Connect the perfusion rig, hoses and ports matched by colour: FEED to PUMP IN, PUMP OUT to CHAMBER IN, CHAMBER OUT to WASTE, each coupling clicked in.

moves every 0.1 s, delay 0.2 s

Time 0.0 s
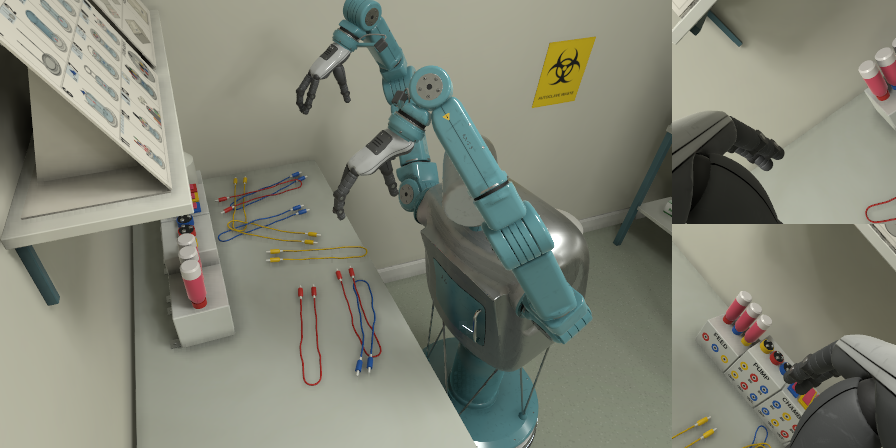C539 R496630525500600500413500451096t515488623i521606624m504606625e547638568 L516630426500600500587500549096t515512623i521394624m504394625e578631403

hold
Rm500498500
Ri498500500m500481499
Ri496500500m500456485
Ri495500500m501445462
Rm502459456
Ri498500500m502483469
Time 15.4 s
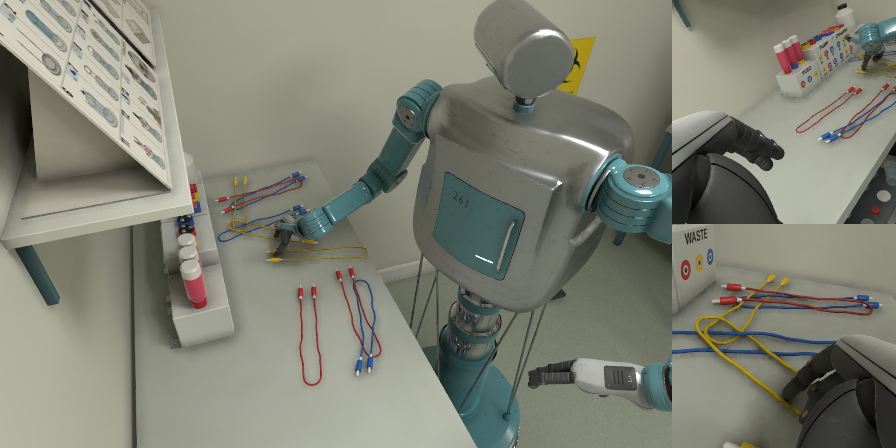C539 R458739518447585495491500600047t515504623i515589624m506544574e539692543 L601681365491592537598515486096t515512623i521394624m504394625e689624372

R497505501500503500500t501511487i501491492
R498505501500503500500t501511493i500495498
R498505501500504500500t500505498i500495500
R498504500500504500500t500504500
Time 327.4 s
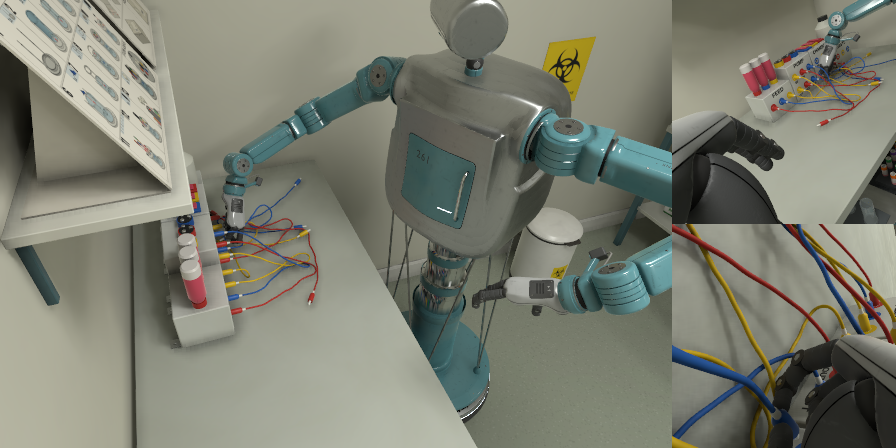C539 R421734520454589501532517407001t516535606i521558608m506545562e484669586 L586681408491592537598515486096t515512623i521394624m504394625e675624416

R500500500500501501500
R499500500499503503500
R498500499498506506500
R498500499497508507500
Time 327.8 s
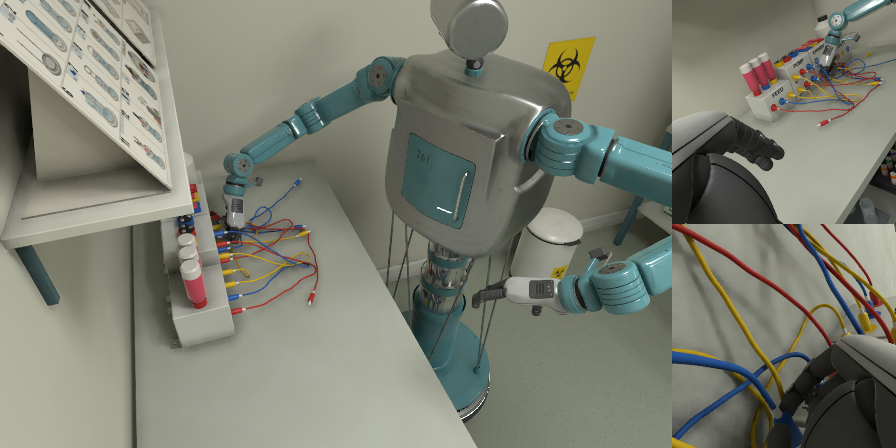C539 R421734520452588501530517406002t517535606i519558608m506545562e485669587 L586681408491592537598515486096t515512623i521394624m504394625e675624416

R499501499497508508500
R499501499498507508500
R499500499498507508500
R498500499497508507500
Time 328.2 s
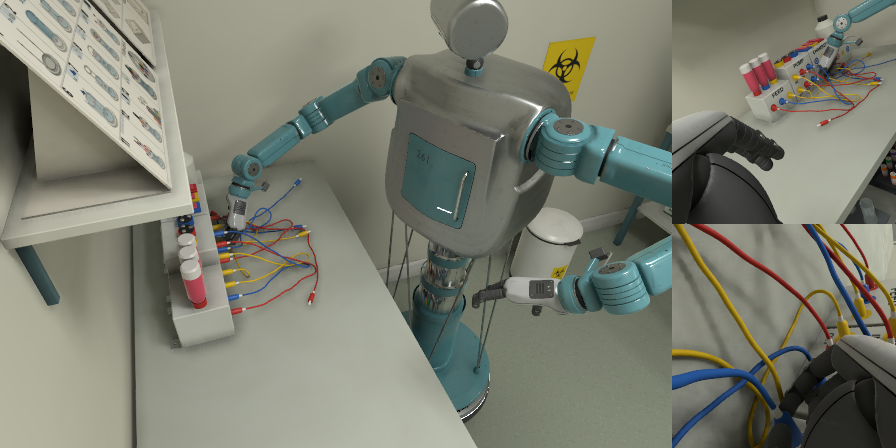C539 R420735520443582504517517403002t517535606i519558608m506545562e488671590 L586681408491592537598515486096t515512623i521394624m504394625e675624416

R498500499497508507500
R498500499497508508500
R499501499498507508500
R500501499499505505500
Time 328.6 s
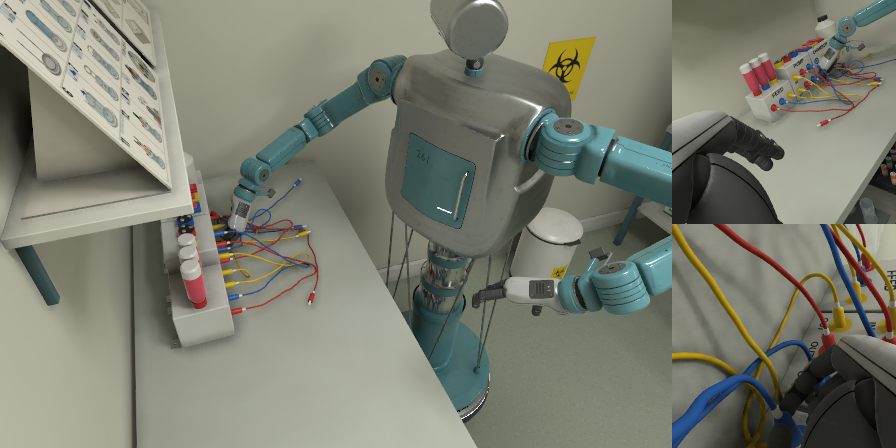C539 R419734519437577507506514401002t517535606i519558608m506545562e491673590 L586681408491592537598515486096t515512623i521394624m504394625e675624416

hold
hold
hold
R501500500501497497500
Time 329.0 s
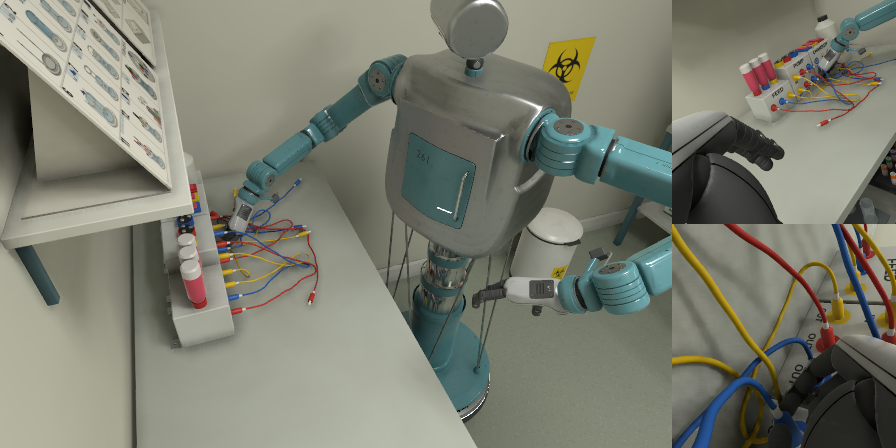C539 R418734519433573510499513401002t517535606i519558608m506545562e496678590 L586681408491592537598515486096t515512623i521394624m504394625e675624416

R501500500502494494500
R500499501503493492500
R501500501503492491500
R502500501503492491500
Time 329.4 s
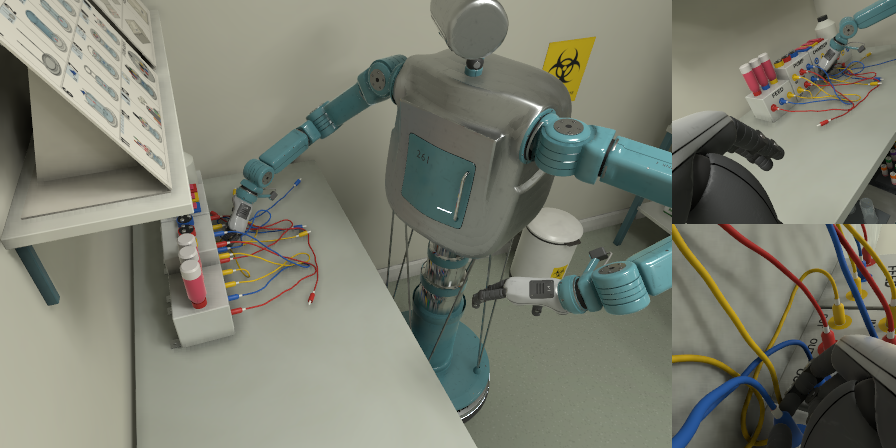C539 R419734519437578508507515401002t517535606i519558608m506545562e491673590 L586681408491592537598515486096t515512623i521394624m504394625e675624416

R502500501503493491500
R501501501503493491500
R501500500502493492500
R501500500501495495500
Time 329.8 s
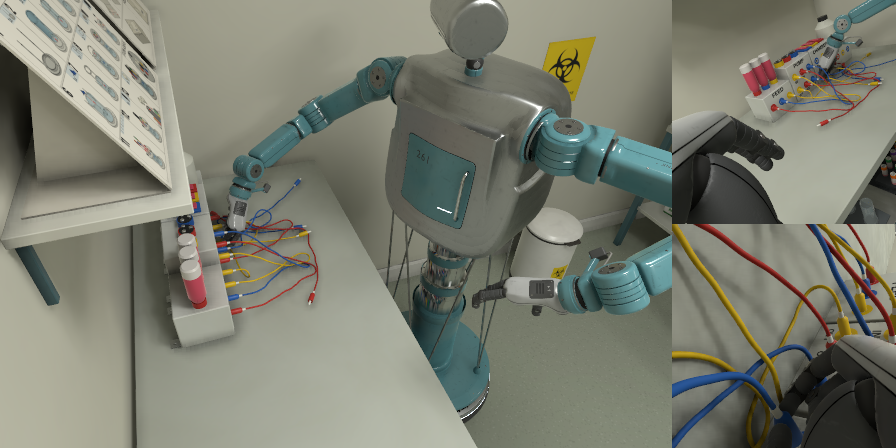C539 R420735520447585505520518404002t517535606i519558608m506545562e486669588 L586681408491592537598515486096t515512623i521394624m504394625e675624416

hold
hold
hold
hold
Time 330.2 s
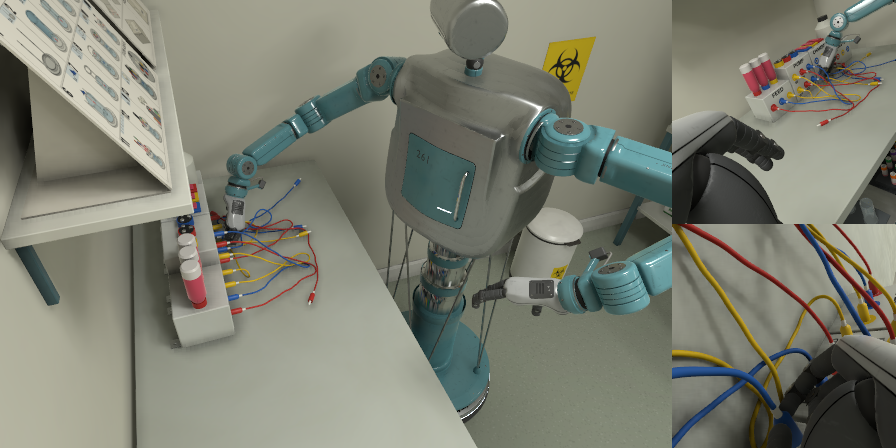C539 R420735520451587503525518405002t517535606i519558608m506545562e485669587 L586681408491592537598515486096t515512623i521394624m504394625e675624416

hold
R499500499501498497500
R498500498502496494500
hold
R498500500501499498500
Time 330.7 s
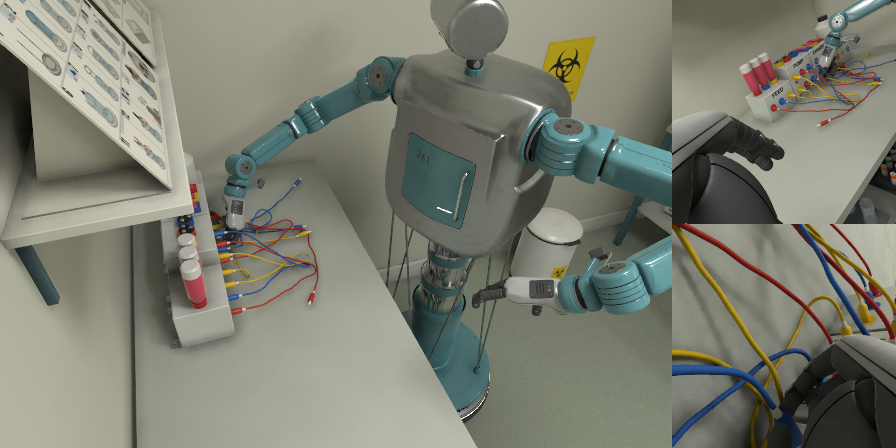C539 R420735519453588503527518405002t517535606i519558608m506545562e484669586 L586681408491592537598515486096t515512623i521394624m504394625e675624416

hold
hold
hold
hold
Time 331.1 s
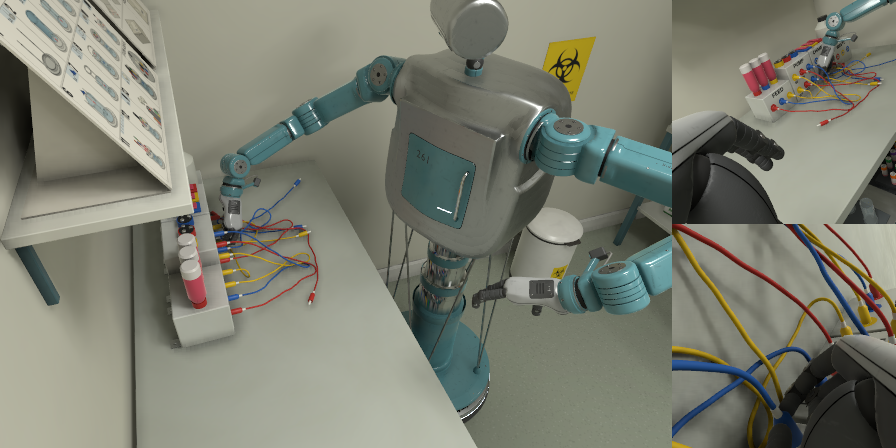C539 R419735519456590504529518406002t517535606i519558608m506545562e483669584 L586681408491592537598515486096t515512623i521394624m504394625e675624416

hold
R500500499
R499500499500499499500
R497500499
R496500499500500500500
R495500498
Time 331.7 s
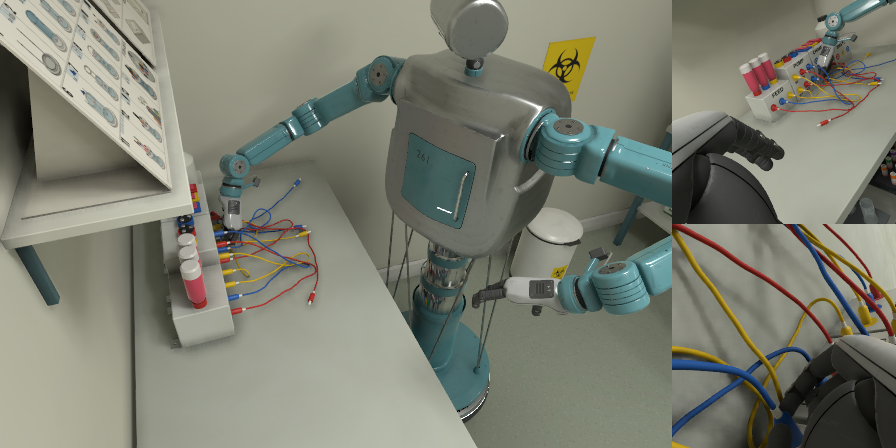C539 R419735519457590503530518406002t517535606i519558608m506545562e482669583 L586681408491592537598515486096t515512623i521394624m504394625e675624416

R493499498t502511495i502489494m500500501
Rt502513494i502487493
Rt502515493i502485492
Rt502516491i502484490
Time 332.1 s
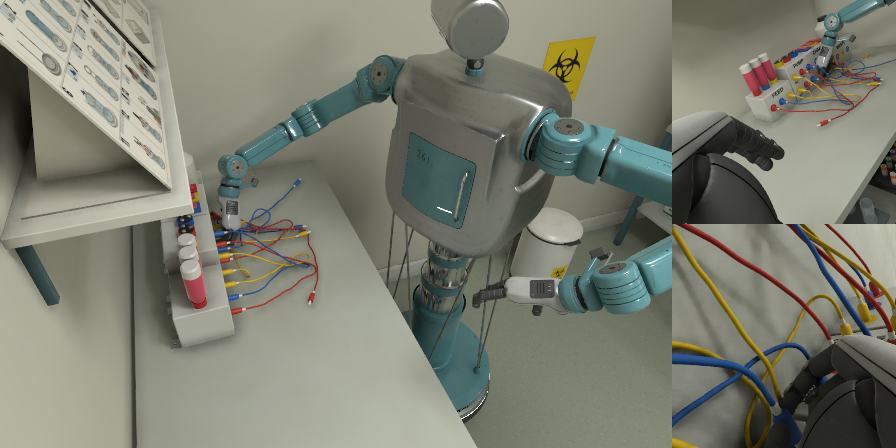C539 R418735518457590503530518406001t518535605i520558608m506545562e482669581 L586681408491592537598515486096t515512623i521394624m504394625e675624416

Rt502518490i503482488
Rt502519489
hold
R498499500
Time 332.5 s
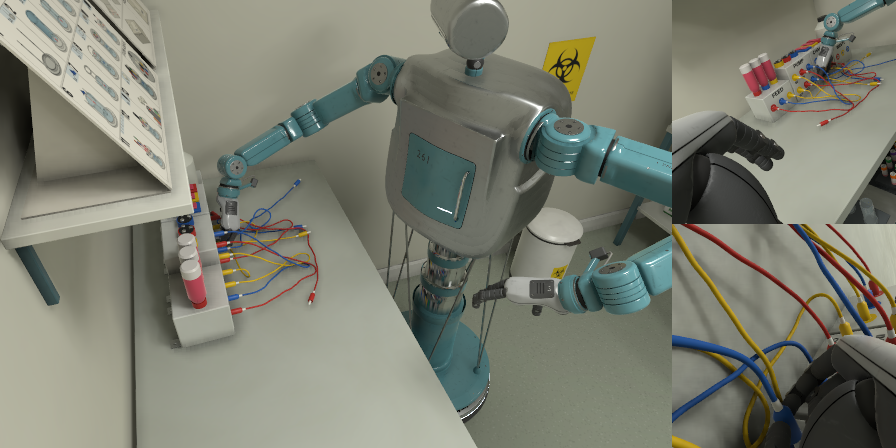C539 R418735518457590503530518406000t519536605i519557608m506545563e482669581 L586681408491592537598515486096t515512623i521394624m504394625e675624416

R503500501
R506500502
R508501502t501515493i503485491
R507500502t501511496i502489494m500501499
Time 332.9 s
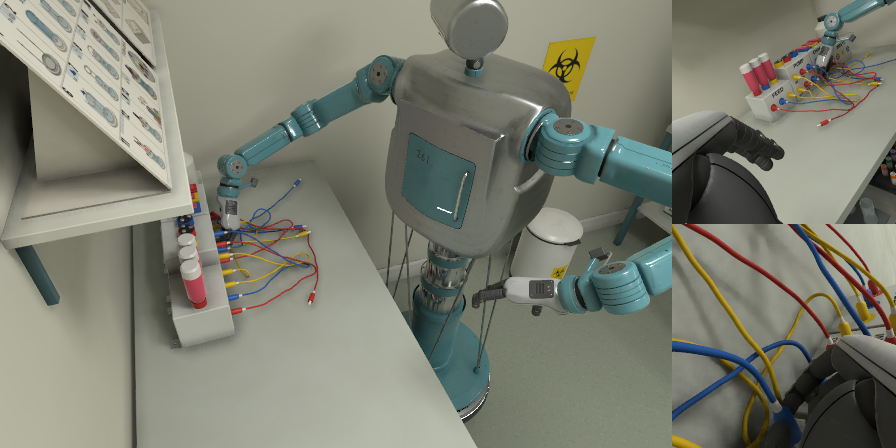C539 R419735519456590503530518406000t518536605i519557608m506545563e482669583 L586681408491592537598515486096t515512623i521394624m504394625e675624416

R504500501t501508496i502491495
Rt501509496
Rm500499500
hold
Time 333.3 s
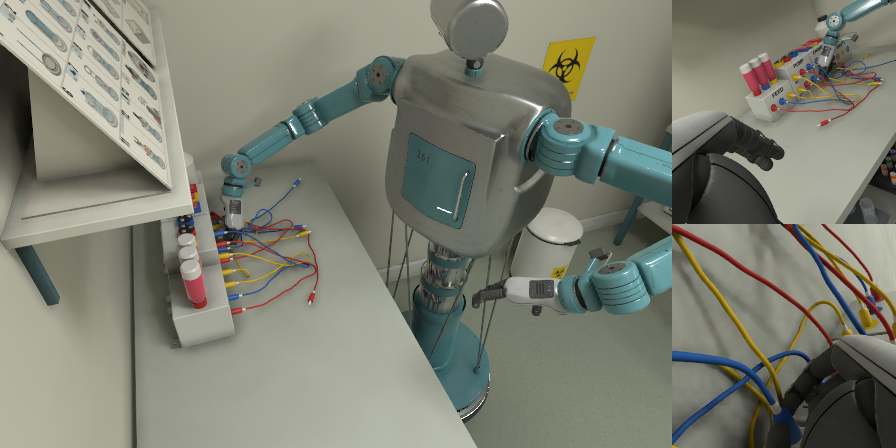C539 R420735519456590503530518406002t518535606i519558608m506546562e483669584 L586681408491592537598515486096t515512623i521394624m504394625e675624416

hold
hold
hold
R499500500499502504500
R498501499498504507500
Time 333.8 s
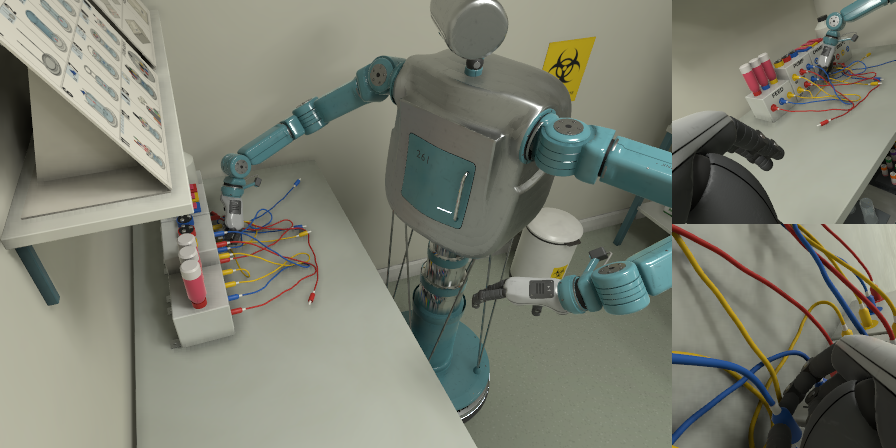C539 R420735519456590503530518406001t517535606i520558608m506545562e483669584 L586681408491592537598515486096t515512623i521394624m504394625e675624416

R498501500497504509500
R498501499497504508500
R498500500498502505500
R499500500499501502500
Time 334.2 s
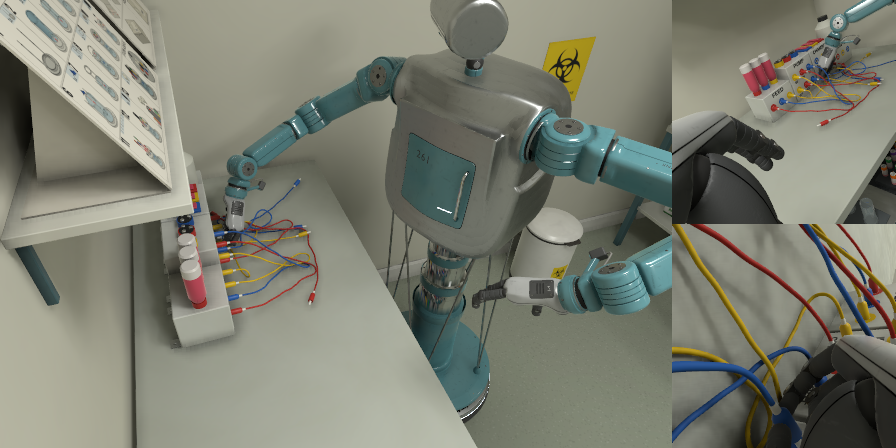C539 R419735519447585503523518404001t517535606i520558608m506545562e485669588 L586681408491592537598515486096t515512623i521394624m504394625e675624416

hold
hold
hold
R499501499501498497500
R498501499502497495500
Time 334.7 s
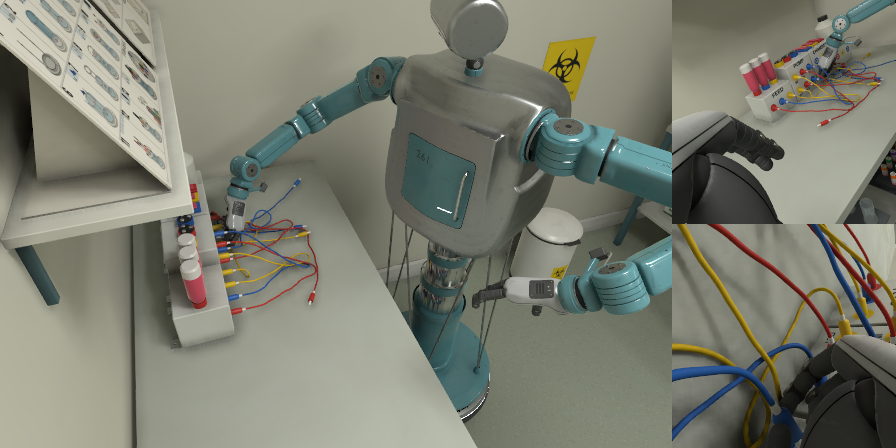C539 R419735519445584503522517404001t517535606i520558608m506545562e486669588 L586681408491592537598515486096t515512623i521394624m504394625e675624416

R498500499501497496500
hold
R499500500500500500500
hold
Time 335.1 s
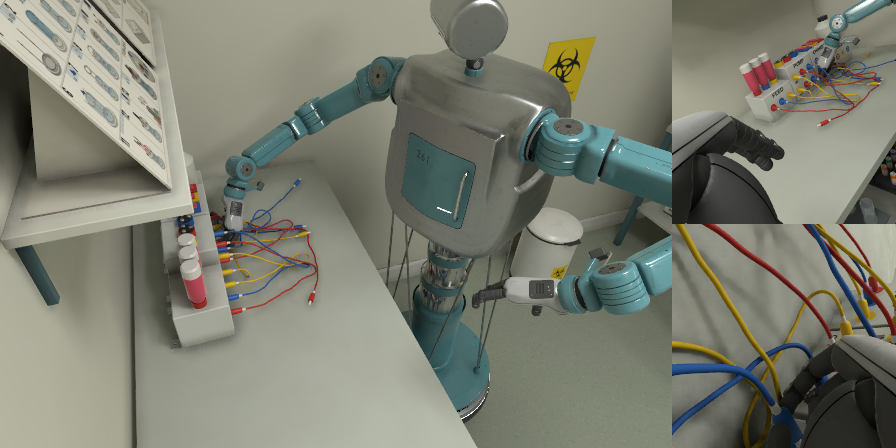C539 R418735519450586502526517405001t517535606i520558608m506545562e484669586 L586681408491592537598515486096t515512623i521394624m504394625e675624416

hold
hold
R500500500501499499500
R499500500501498497500
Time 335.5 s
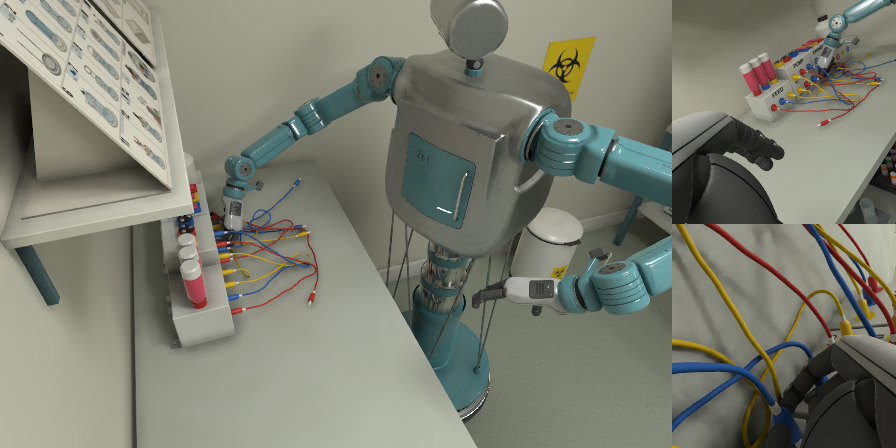C539 R418735519449586502526517405001t517535606i520558608m506545562e484669586 L586681408491592537598515486096t515512623i521394624m504394625e675624416

R497500499500498498500
R496500499500499499500
R495499498t502510495i501489494m500500501
R494499498t501512494i501488493
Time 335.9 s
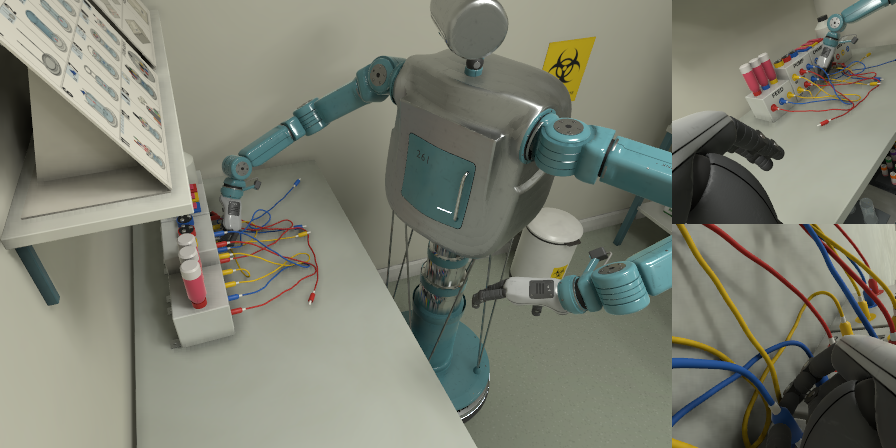C539 R418735518452588502528518406001t518535606i520558608m506545562e483669584 L586681408491592537598515486096t515512623i521394624m504394625e675624416

R494499498t502514493i502486492
Rt501516492i503485491
Rt502518491i504483490
Rt501519489i504482488
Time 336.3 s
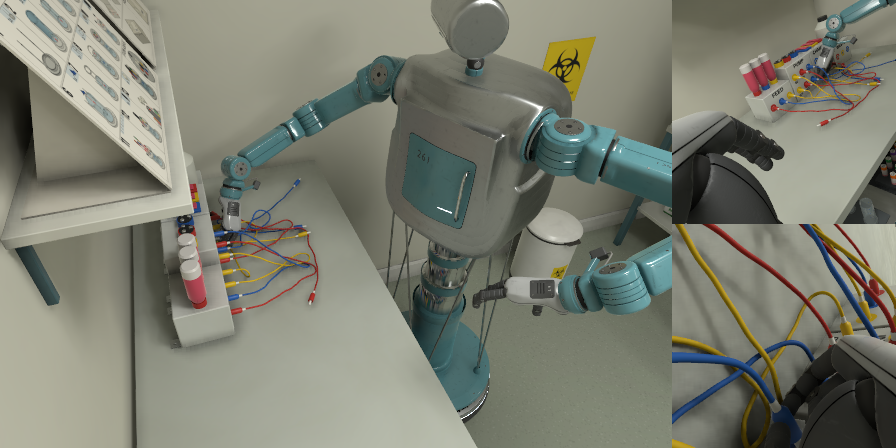C539 R418736518452588502529518406001t519535605i518557608m506545563e483670583 L586681408491592537598515486096t515512623i521394624m504394625e675624416

hold
hold
R497499501
R501499502
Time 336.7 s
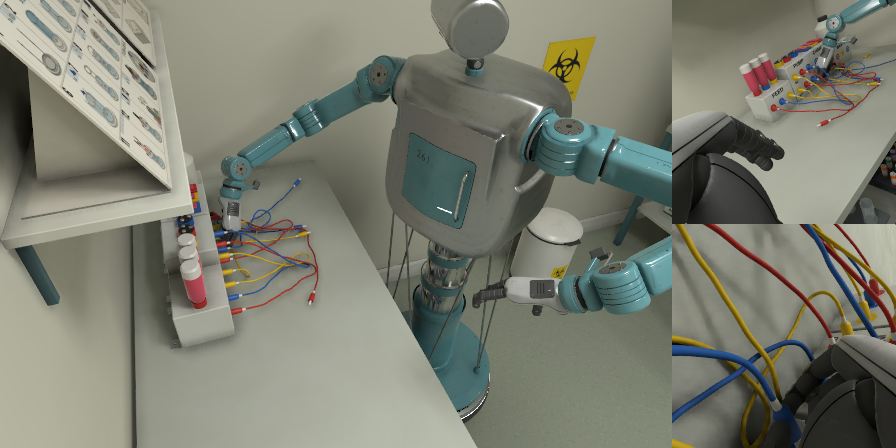C539 R418736518452588502529518406000t519536605i519558608m506545563e483670583 L586681408491592537598515486096t515512623i521394624m504394625e675624416

R503499502
R505500502
Rt502515493i503484491m500500499
R502500500t502511495i502488493m500501498
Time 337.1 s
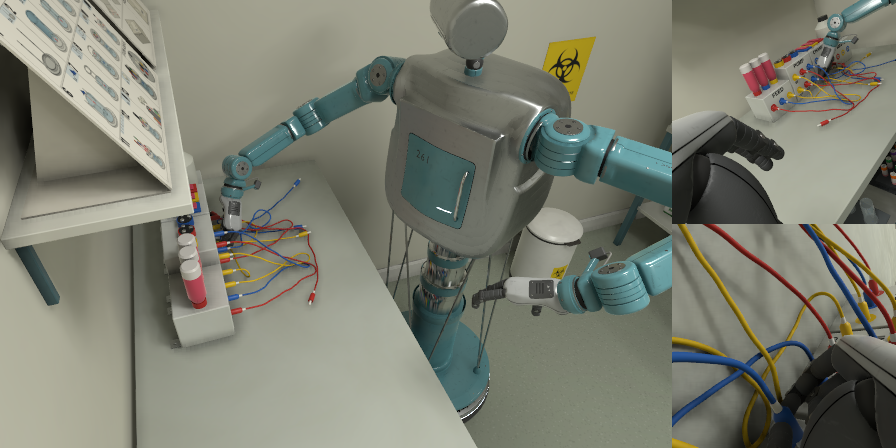C539 R419735519452587502528517406000t517536605i519558608m506545563e484669585 L586681408491592537598515486096t515512623i521394624m504394625e675624416

Rt502508497i502490495m500501499
hold
Rt501509496
hold
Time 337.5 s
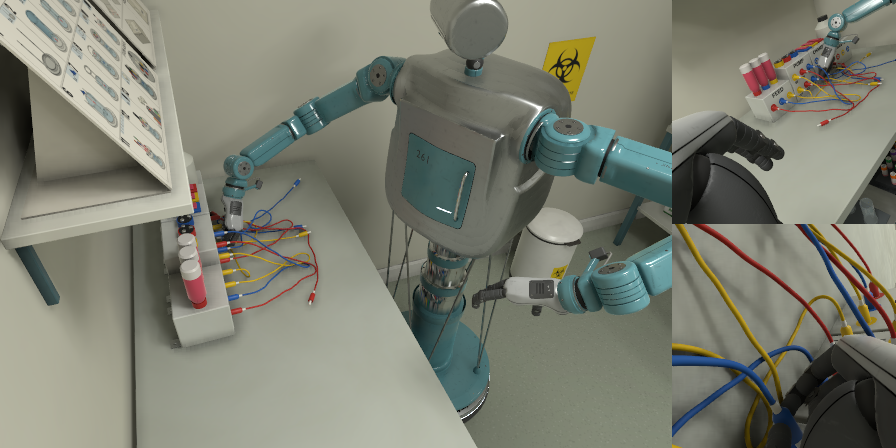C539 R419735519452588502528518406002t518535606i519558608m506546562e484669585 L586681408491592537598515486096t515512623i521394624m504394625e675624416

hold
R499500500499502503500
R497499499498504506500
R497499499498503505500
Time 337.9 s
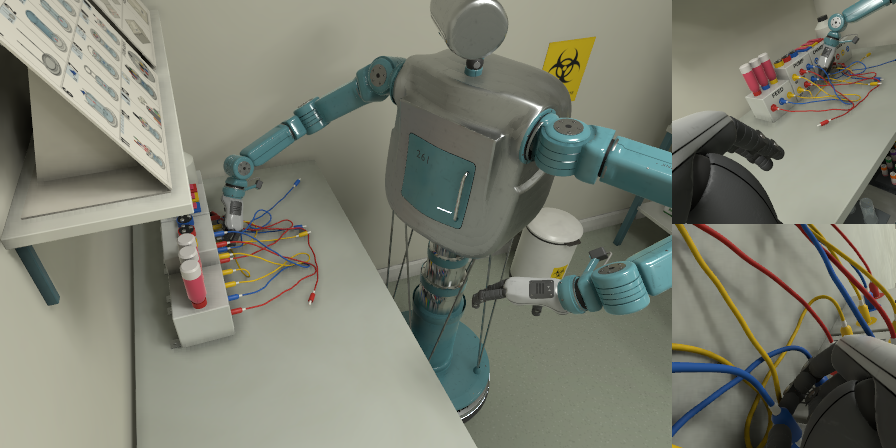C539 R419735519450587502527518405002t517535606i520558608m506546562e484669586 L586681408491592537598515486096t515512623i521394624m504394625e675624416

hold
R499500500500501500500
hold
hold
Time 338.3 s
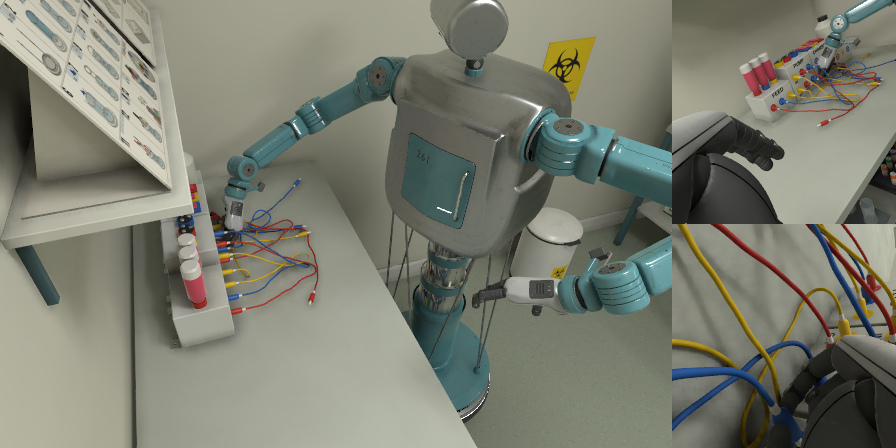C539 R418735519447585502524517404002t517535606i520558608m506546562e485669587 L586681408491592537598515486096t515512623i521394624m504394625e675624416

hold
hold
R501501499501498497500
R501501499502497495500
R501501500502497495500
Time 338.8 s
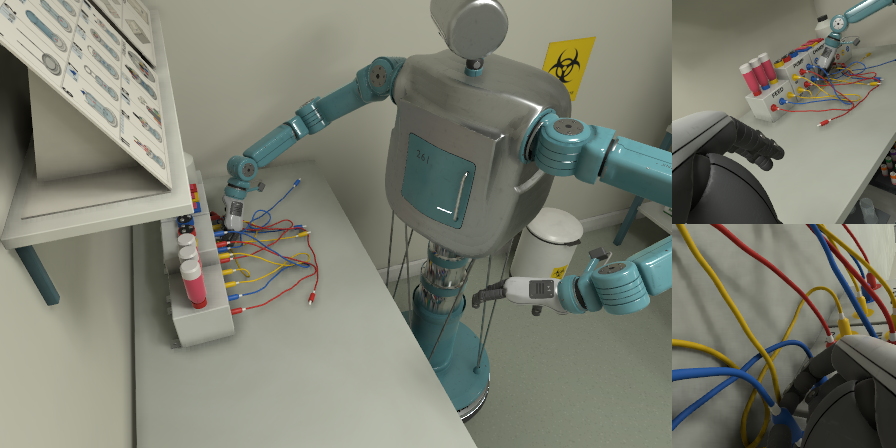C539 R418735518448586502524517405002t517535606i520558608m506546562e485669586 L586681408491592537598515486096t515512623i521394624m504394625e675624416

R501500500
hold
hold
hold
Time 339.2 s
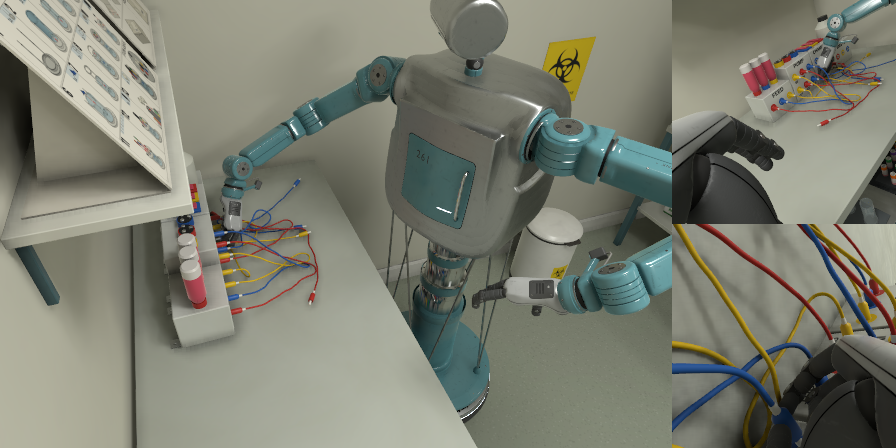C539 R419735518452588503528518406002t517535606i520558608m506546562e483669584 L586681408491592537598515486096t515512623i521394624m504394625e675624416

R500500500499503504500
R501500501498506507500
R501500501497507508500
R501500501497506508500
R501500500498504505500
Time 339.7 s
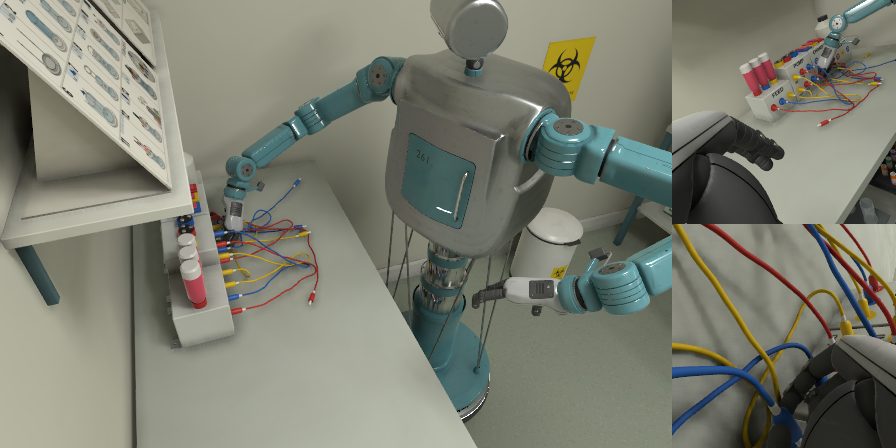C539 R419735519447585504521518404002t517535606i520558608m506546562e486670588 L586681408491592537598515486096t515512623i521394624m504394625e675624416

hold
hold
hold
R500501501501498497500
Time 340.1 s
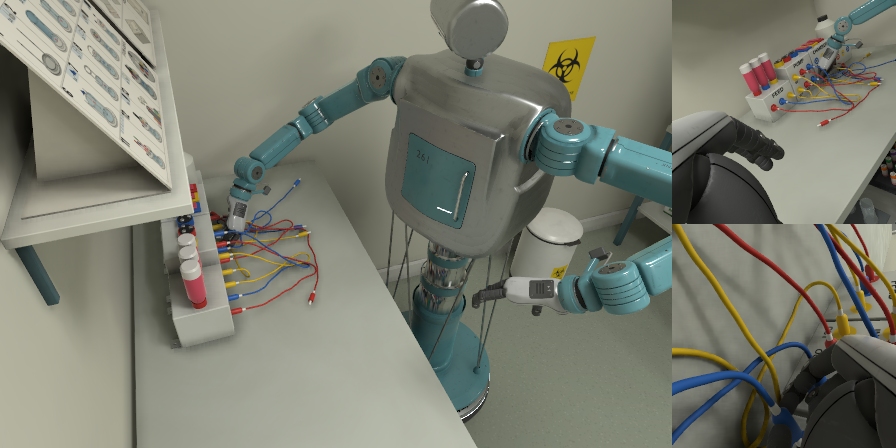C539 R419735519442581504516516403002t517535606i520558608m506546562e487670589 L586681408491592537598515486096t515512623i521394624m504394625e675624416

R500500501502495494500
R501500500502494493500
R501500500502494493500
hold
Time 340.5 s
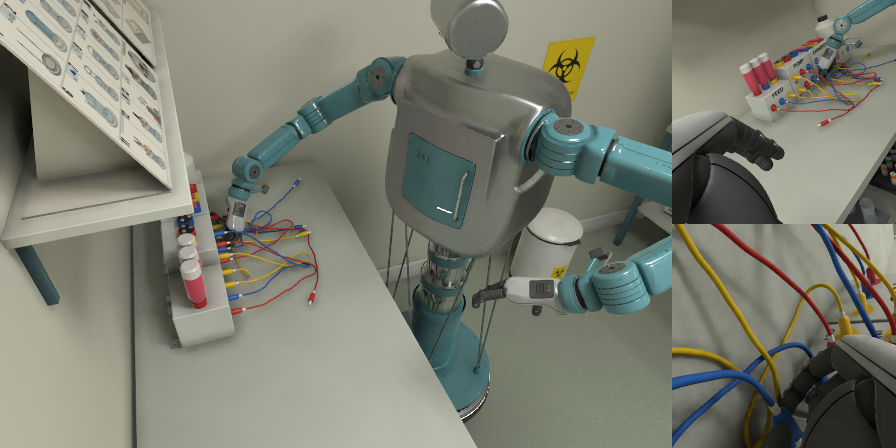C539 R419735519446584503521517404002t517535606i520558608m506546562e485669588 L586681408491592537598515486096t515512623i521394624m504394625e675624416

R501500500501499498500
R501501500
hold
hold
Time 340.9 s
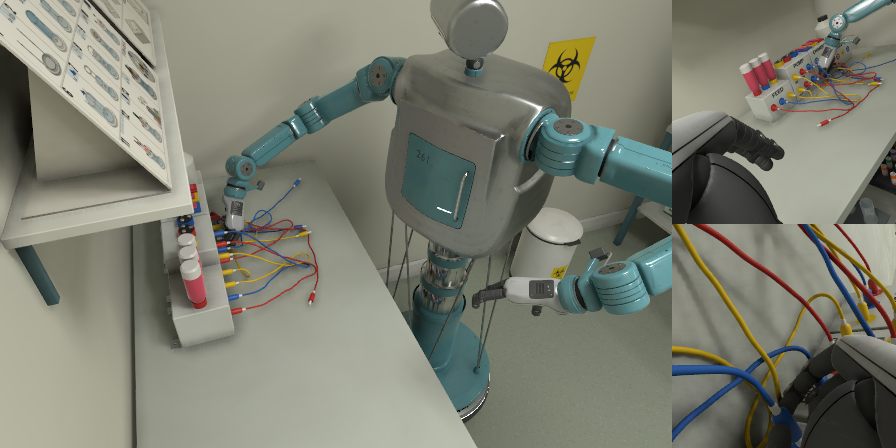C539 R420735519451587503526518405002t517535606i520558608m506546562e484669586 L586681408491592537598515486096t515512623i521394624m504394625e675624416

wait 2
R498500500498504505500
R496499499497507510500
R497499499498506508500
R498499499
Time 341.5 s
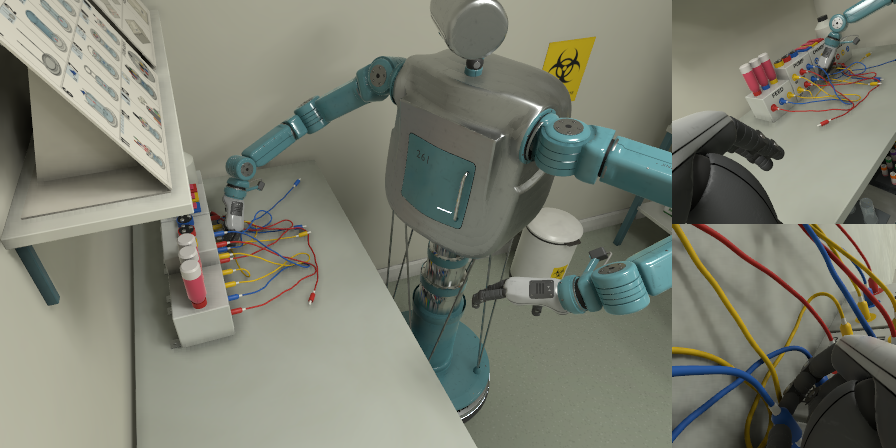C539 R419735519447585503521517404002t517535606i520558608m506546562e486669588 L586681408491592537598515486096t515512623i521394624m504394625e675624416

hold
hold
hold
R499500500
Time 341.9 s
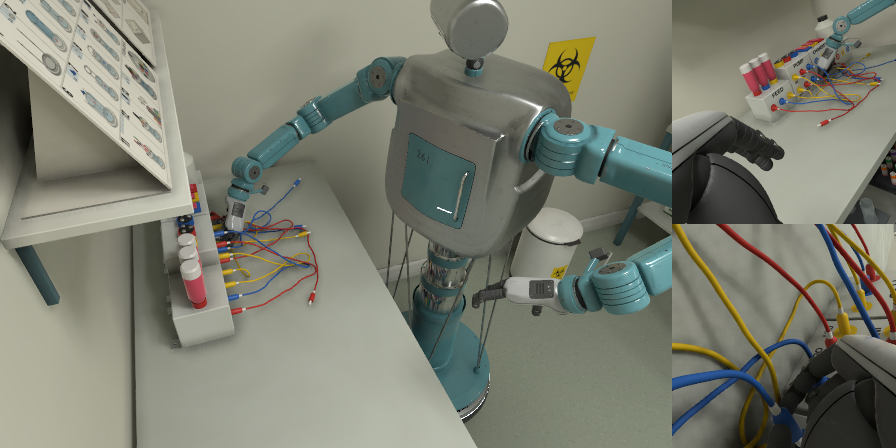C539 R418735518443582504517517403002t517535606i520558608m506546562e486670588 L586681408491592537598515486096t515512623i521394624m504394625e675624416

hold
R497501499
R496500498
R495499498
R494499498t502510495i501489494m500499501
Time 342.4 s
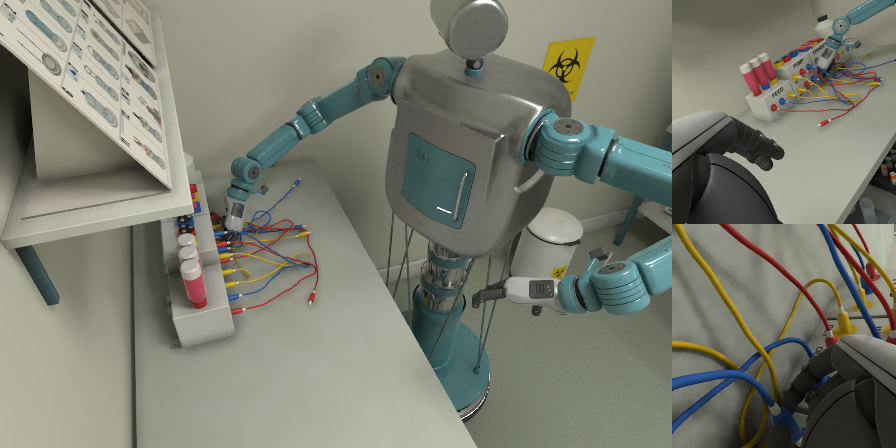C539 R417735518443582505517517403002t517535606i520558608m506546562e486670587 L586681408491592537598515486096t515512623i521394624m504394625e675624416

Rt501512494i501488493
Rt501514493i502486492
Rt501516491i503485490
Rt502518490i504483489
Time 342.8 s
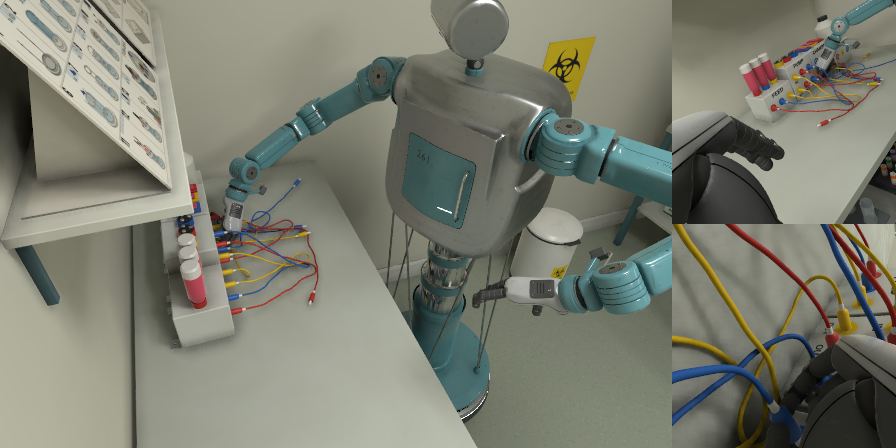C539 R417735518444582504517517403001t518535606i519557608m506545562e485670586 L586681408491592537598515486096t515512623i521394624m504394625e675624416

Rt502519489i504482488
hold
hold
R498498500
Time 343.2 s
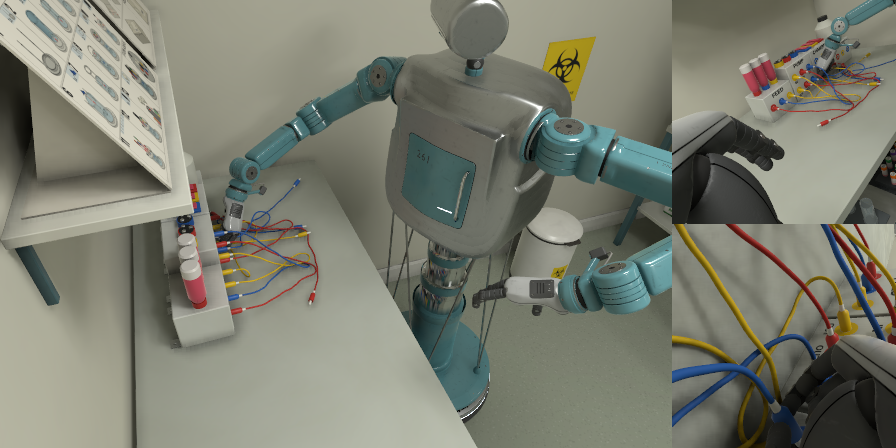C539 R417735518444582504518517403001t518535605i518557608m506545563e485670587 L586681408491592537598515486096t515512623i521394624m504394625e675624416

R502499501
R504499502
R506500502500500500500t503518490
R505500501t502514493i503486491m500501499
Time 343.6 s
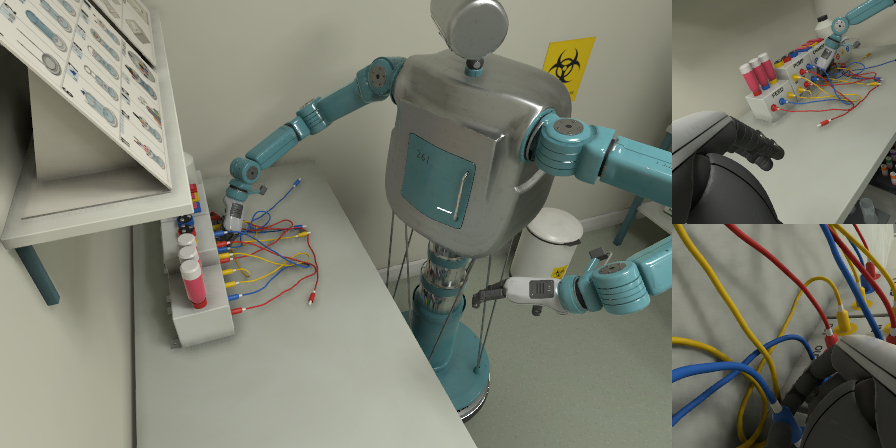C539 R417735518443582504517517403000t517536605i519557608m506545563e486670588 L586681408491592537598515486096t515512623i521394624m504394625e675624416

Rt502510496i502490494
Rt502509496i502491495
hold
Rt501509496m500499501
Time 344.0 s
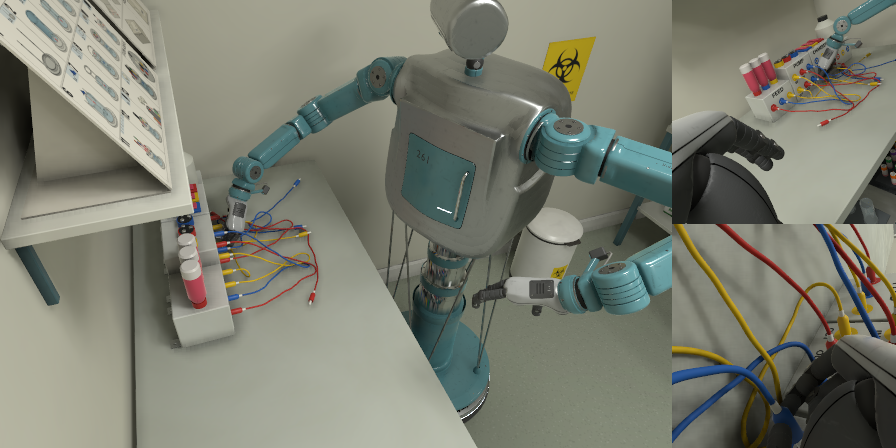C539 R419735519443582504517517403002t517535606i518558608m506546562e486670589 L586681408491592537598515486096t515512623i521394624m504394625e675624416

hold
hold
R500500501501497497500
R500500502502494494500
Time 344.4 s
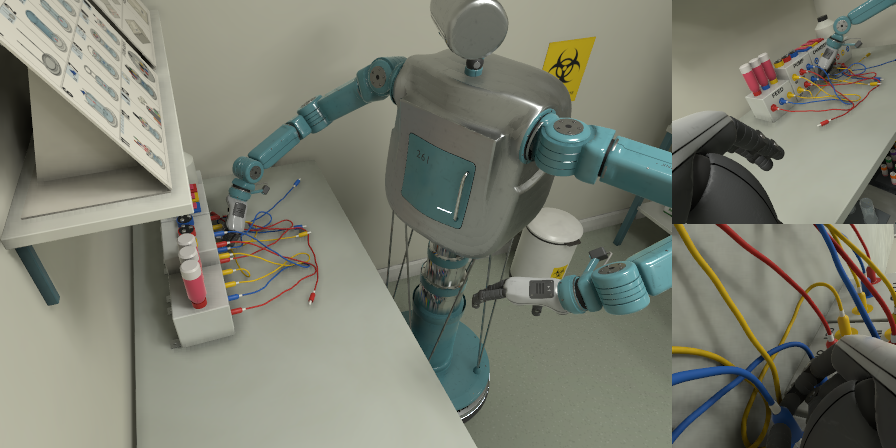C539 R419735519443582504517517403001t517535606i519558608m506545563e486670589 L586681408491592537598515486096t515512623i521394624m504394625e675624416

R499500502503492493500
R500501502502493493500
R501500501501495495500
R501500500
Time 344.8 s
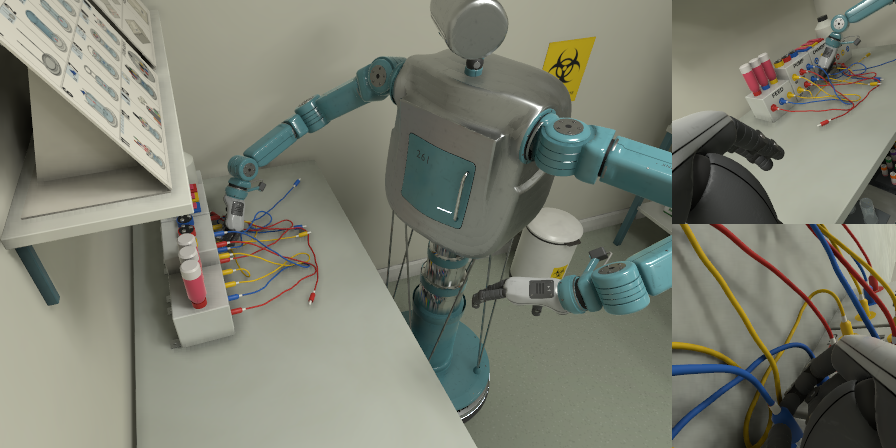C539 R419735519449586502527518405001t517535606i519558608m506545563e484668586 L586681408491592537598515486096t515512623i521394624m504394625e675624416

hold
hold
hold
hold
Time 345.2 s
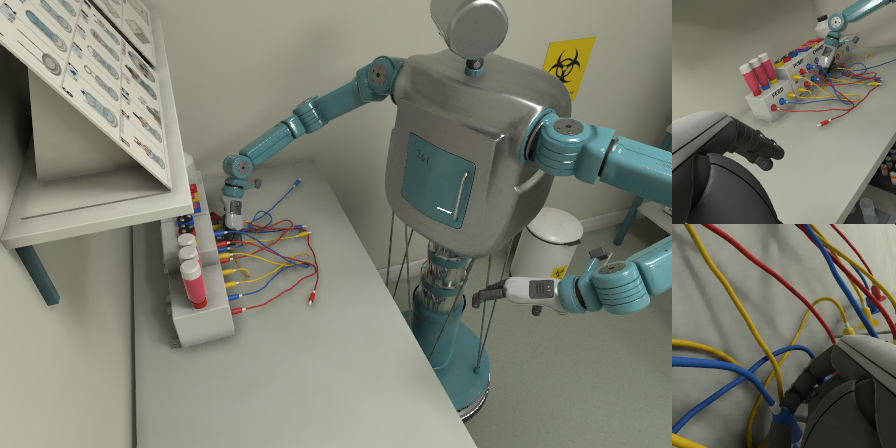C539 R419736519452588501530518406001t517535606i519558608m506545563e483668585 L586681408491592537598515486096t515512623i521394624m504394625e675624416

R500500500499503502500
R499500500499505505500
R499500501498507506500
R500499500498506506500
R500500500499504504500
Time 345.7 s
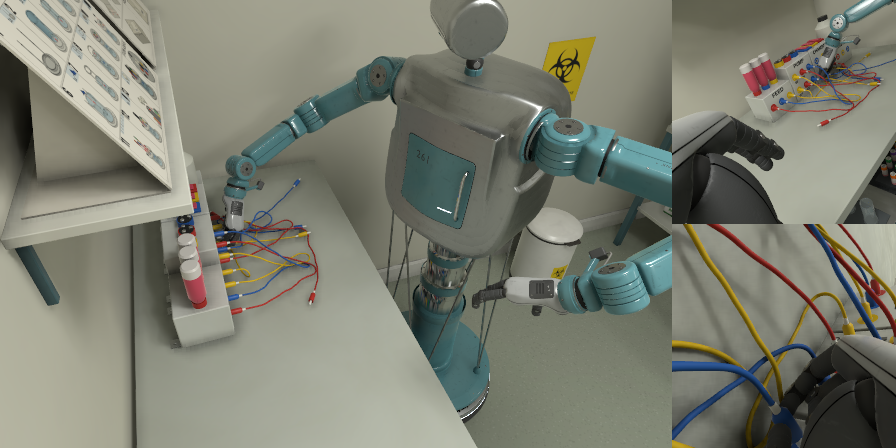C539 R419735519448585503524518404001t517535606i519558608m506545563e485668588 L586681408491592537598515486096t515512623i521394624m504394625e675624416

R500500500
hold
hold
hold
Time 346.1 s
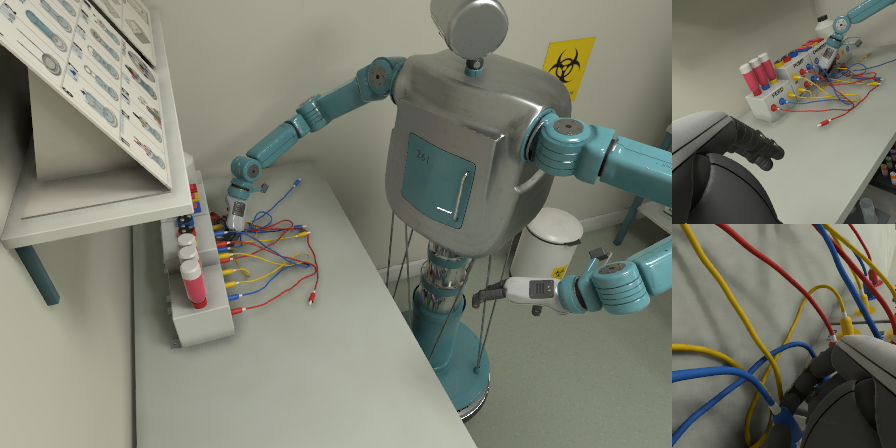C539 R419735519445583504520517404001t517535606i519558608m506545563e485669589 L586681408491592537598515486096t515512623i521394624m504394625e675624416

hold
R499500500501496495500
R498500499503493492500
R498499499502494494500
R499500499
hold
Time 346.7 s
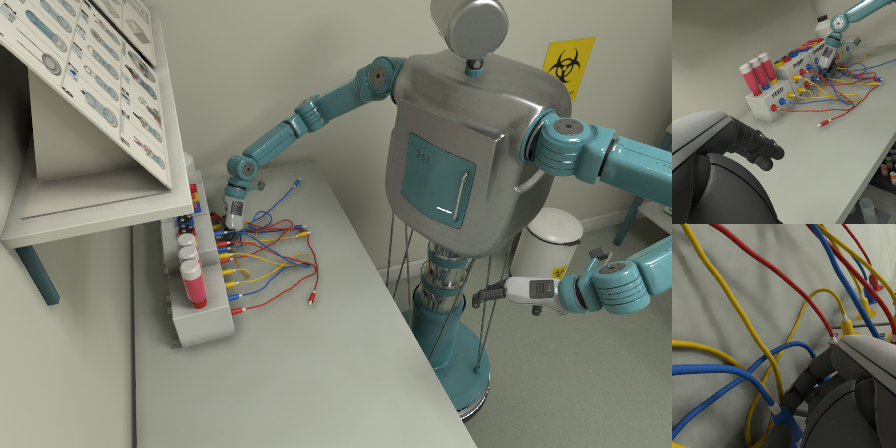C539 R418735519450587503527518405001t517535606i519558608m506545563e483668586 L586681408491592537598515486096t515512623i521394624m504394625e675624416

hold
hold
hold
R499500500500501501500
R498500499
